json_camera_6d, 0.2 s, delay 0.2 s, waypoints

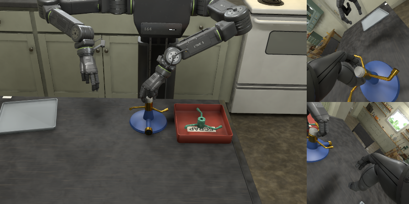R -238 -70 1286, -3 83 56, 34 54 -78, 45, tips 12 10 105, 20 68 105, 5 69 106, -8 33 55, -18 32 50. L -15 -15 1332, -2 82 57, 84 -30 45, 31, tips 11 -18 105, 21 -62 105, 6 -61 105, -9 -36 47, -18 -35 43. Base. Camera 1608, 4 -83 -56
{"right": {"position": [-0.238, -0.070, 1.286], "rotation": [0.941, -0.160, 0.297, 0.336, 0.535, -0.775], "gripper": 0.045, "thumb": [0.012, 0.010, 0.105], "index": [0.020, 0.068, 0.105], "middle": [0.005, 0.069, 0.106], "ring": [-0.008, 0.033, 0.055], "little": [-0.018, 0.032, 0.050]}, "left": {"position": [-0.015, -0.015, 1.332], "rotation": [-0.539, -0.489, 0.686, 0.842, -0.295, 0.452], "gripper": 0.031, "thumb": [0.011, -0.018, 0.105], "index": [0.021, -0.062, 0.105], "middle": [0.006, -0.061, 0.105], "ring": [-0.009, -0.036, 0.047], "little": [-0.018, -0.035, 0.043]}, "base": [0.000, 0.000, 0.000]}

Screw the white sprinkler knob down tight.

{"right": {"position": [-0.238, -0.070, 1.286], "rotation": [0.939, -0.167, 0.299, 0.341, 0.535, -0.773], "gripper": 0.046, "thumb": [0.013, 0.010, 0.105], "index": [0.019, 0.069, 0.105], "middle": [0.005, 0.069, 0.105], "ring": [-0.008, 0.034, 0.055], "little": [-0.018, 0.032, 0.050]}, "left": {"position": [-0.017, -0.016, 1.329], "rotation": [-0.907, -0.261, 0.330, 0.420, -0.505, 0.754], "gripper": 0.032, "thumb": [0.013, -0.017, 0.105], "index": [0.020, -0.062, 0.105], "middle": [0.006, -0.062, 0.105], "ring": [-0.009, -0.035, 0.050], "little": [-0.018, -0.034, 0.046]}, "base": [0.000, 0.000, 0.000]}
